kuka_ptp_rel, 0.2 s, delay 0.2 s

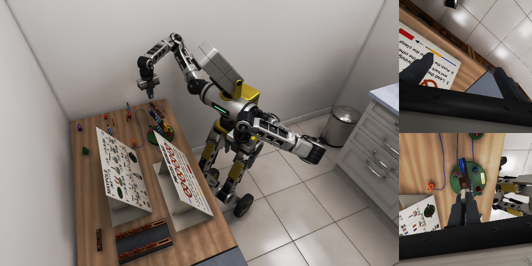R joints 29 125 -11 122 -53 91 122, 262 -386 279, 0 0 -100, -98 20 0, 5. L joints 133 65 -94 120 125 -110 61, 299 260 314, 0 0 -100, 0 100 0, 110. Torso joints 341. Base. Camera 891 604 1147, -50 -48 -72, -69 72 -1

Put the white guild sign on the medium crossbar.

R: PTP_REL {A1 1.30, A2 -0.43, A3 -2.41, A4 0.90, A5 -0.95, A6 -1.32, A7 -0.14}
R: GRIP(0.4)
L: PTP_REL {A1 0.02, A2 0.08, A3 0.01, A4 0.04, A5 0.01, A6 -0.02, A7 -0.02}
